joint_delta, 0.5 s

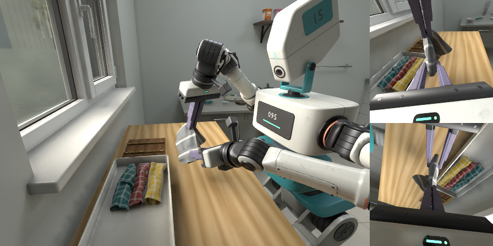R joints 134 -9 -110 57 -57 110 -49, 460 -16 241, 11 -37 -92, 96 27 0, 3. L joints 104 61 -102 121 -51 25 -37, 449 27 153, 25 -88 -41, -96 -27 0, 30. Torso joints 212. Base. Camera 633 606 485, -22 -91 -34, -97 24 -1

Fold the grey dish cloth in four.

R536506456577485491482498 L461452463530452323522500 B500500500
